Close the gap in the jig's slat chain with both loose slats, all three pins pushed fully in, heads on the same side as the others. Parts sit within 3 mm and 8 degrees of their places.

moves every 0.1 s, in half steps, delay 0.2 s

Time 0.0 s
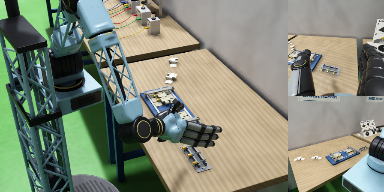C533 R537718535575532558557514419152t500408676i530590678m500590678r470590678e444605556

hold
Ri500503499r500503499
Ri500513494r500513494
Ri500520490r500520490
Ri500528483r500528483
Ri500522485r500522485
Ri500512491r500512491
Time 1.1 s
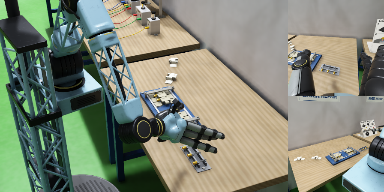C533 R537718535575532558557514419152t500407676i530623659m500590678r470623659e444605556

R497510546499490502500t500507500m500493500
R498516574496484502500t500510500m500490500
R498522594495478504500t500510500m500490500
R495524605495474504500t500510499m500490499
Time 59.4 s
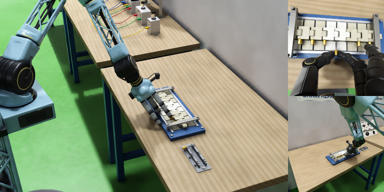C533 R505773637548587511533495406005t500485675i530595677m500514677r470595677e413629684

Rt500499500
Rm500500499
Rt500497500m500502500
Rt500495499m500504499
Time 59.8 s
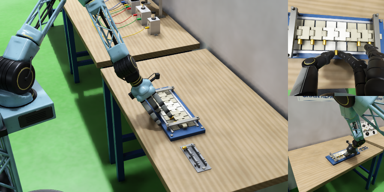C533 R505773637548587511533495406009t500483675i530595677m500516678r470595677e413629684

Rt500495499
Rt500496500i500507497m500502500r500507497
Ri500517491m500501501r500517491
Ri500523486m500501501r500518489
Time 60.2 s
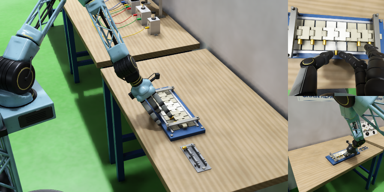C533 R505773637548587511533495406016t500480675i530595677m500519677r470595677e413629684

R498498499t500499501i500519487r500515490
R486498495500502503500r500513490
R473498489500504503500i500508493r500511491
R470498480503510502500r500508493
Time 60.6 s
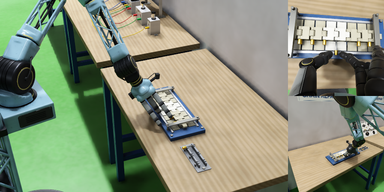C533 R505773637548587511533494406019t500478675i530616664m500521678r470612667e413628684

R478498473506516505500
R495500468505518506500i500502498
R506502469504514505500r500501499
R508502481503508502500
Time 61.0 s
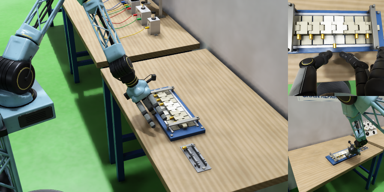C533 R499773633546588510526497403020t500477676i530623658m500521678r470623658e413625681

hold
hold
hold
hold
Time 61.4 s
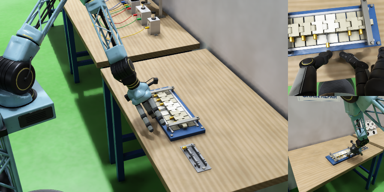C533 R500773629545589509519500402020t500477676i530624657m500521678r470624657e416624678

hold
R508500503
R515500507e503504502
R519500508e503504502
R521500509e506502499
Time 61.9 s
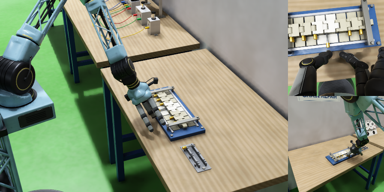C533 R501773629545589509519500402020t500477676i530624657m500521678r470624657e416624678

R519500508e507502498
R518500509e504502498
R518500509e504502498
R519498508e507502498
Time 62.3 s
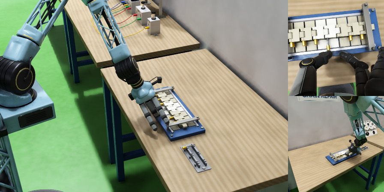C533 R505773631545589509519500402020t500477676i530624657m500521678r470624657e417625678

R518500506e506502499
R514500505e504502498
R506500502e503502500
hold
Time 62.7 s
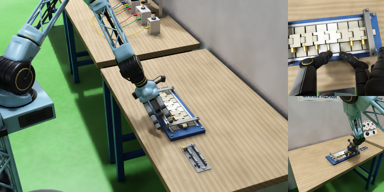C533 R509773633545589509519500402020t500477676i530624657m500521678r470624657e419625677

hold
hold
hold
R492480491
R486458479
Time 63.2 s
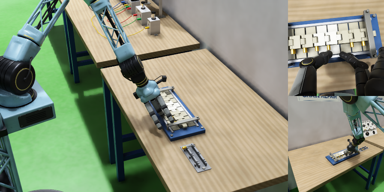C533 R510773633545589509519500402020t500477676i530624657m500521678r470624657e419626677

R493442457500498497500
R511444437498496496500
R521462420498492496500
R525478408499492494500e550506465
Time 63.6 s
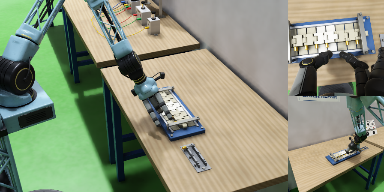C533 R508765628546588509520500402020t500477676i530624657m500521678r470624657e416619672

R529492401501492493500e563522471
R529498401499490492500
R529500401500490490500
R526500401500492490500
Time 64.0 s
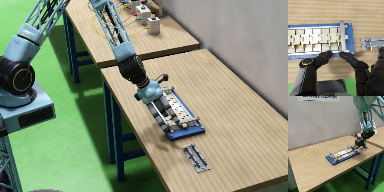C533 R513760610549587511525498403020t500477676i530624657m500521678r470624657e425618664

R528506402499492492500e573532448
R526512404501492493500e574540446
R527520410499494494500e571542444
R521528418501496496500e566544447
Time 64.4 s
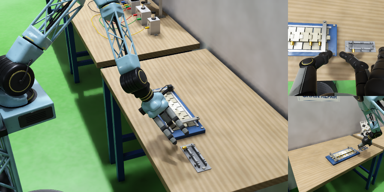C533 R519760589553584514532496405020t500477676i530624657m500521678r470624657e441624654

R515530441
R510528465
R504516485
hold
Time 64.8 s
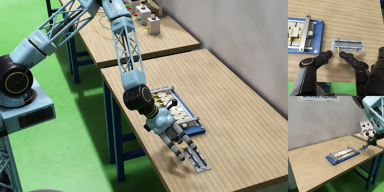C533 R524766572555582517536496407020t500477676i530624657m500521678r470624657e455633643

hold
hold
R500500500
hold
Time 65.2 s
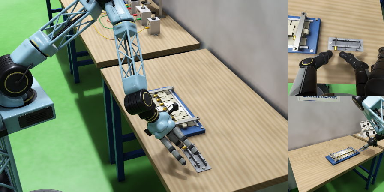C533 R524768570555582517535495407020t500477676i530624657m500521678r470624657e457635641

hold
R514516505
R527532511
R525538510
R515534507498500499500
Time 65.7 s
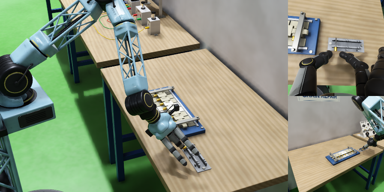C533 R526770570555582517535495407020t500477676i530624657m500521678r470624657e457637641

R507526501
R504520501
R500512500
hold
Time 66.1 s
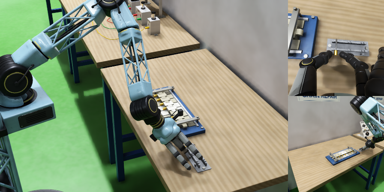C533 R530777572555582516536495407020t500477676i530624657m500521678r470624657e461643642

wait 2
Rt500504500m500497500
Rt500505500m500496500
Rt500505500m500496500
Rt500505500m500496500
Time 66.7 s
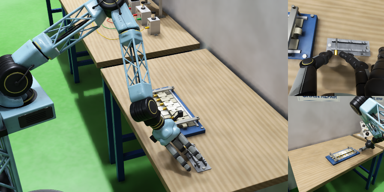C533 R529778572555582516535495407017t500479676i530624657m500519678r470624657e462644642

Rt500504500m500496500
Rt500502499m500497499
Rt500509496i500496504m500486494r500498503
Rt500516492i500493506m500475488r500495505
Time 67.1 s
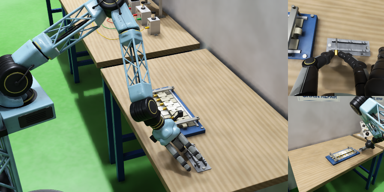C533 R529778572555582516535495407009t500483676i530624657m500516678r470624657e462644642

Rt500517492i500493506m500474487r500493506
Rt500518492i500492506r500492506
Ri500492506m500474487r500492506
Ri500492506r500492506
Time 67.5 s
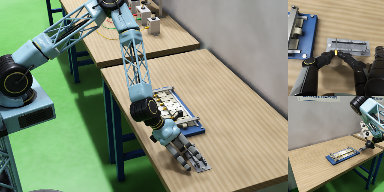C533 R529778572555582516535495407005t500485675i530618662m500514677r470619662e462644642

Ri500492505r500492505
R499484502i500492505r500492505e494492505
R499460502i500492505r500492505e481472508
R493436515i500492505r500492505e463450512
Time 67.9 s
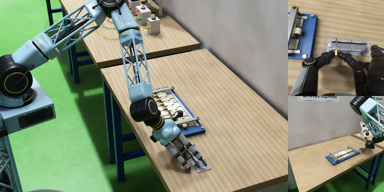C533 R529778572555582516535495407005t500485675i530608669m500514677r470609669e462644642

R485424532499500502500r500492505e443434524
R476434554e432434538
R464458576498500503500e427446552
R459480589496500505500e425460561
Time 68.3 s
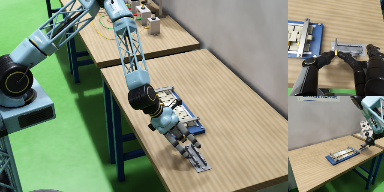C533 R527764576555582516535494407005t500485675i530600675m500514677r470600674e454634645

R458490594495498504500e425468564
R456498595495498504500e427474562
R455504594495500504500e426478559
R456512592496500505500e431486556
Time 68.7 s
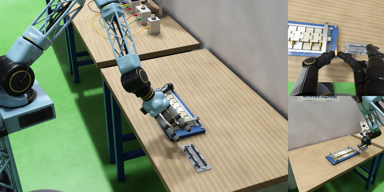C533 R519760595553584514536492407005t500485675i530599675m500514677r470598676e438624657

R457522591496500505500e439498556
R463534580
R469544562499498502500
R481544541499498502500
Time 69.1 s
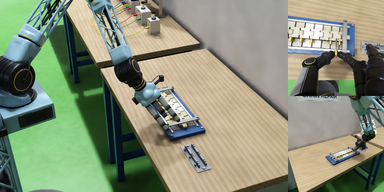C533 R509763615551585511536490407005t500485675i530599675m500514677r470598676e423622670

R490538525
R492524514
R496510505
hold
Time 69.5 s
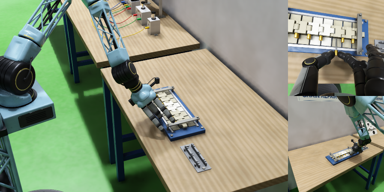C533 R506772623550586510537490407005t500485675i530599675m500514677r470598676e421628678

hold
hold
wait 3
R498504509499504502500
R497506518499506502500
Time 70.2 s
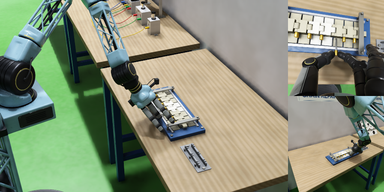C533 R505772623550586511537490407005t500485675i530599675m500514677r470598676e421629679

R495504519499506502500
R499504512
R502502507
hold
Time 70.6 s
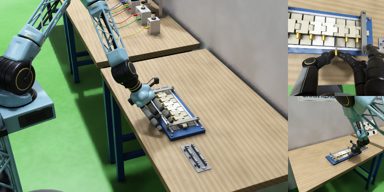C533 R505773626550586508534490406005t500485675i530599675m500514677r470598676e419629680

R503500502
R506500502499500502500
R509498502
R509496502500500503500
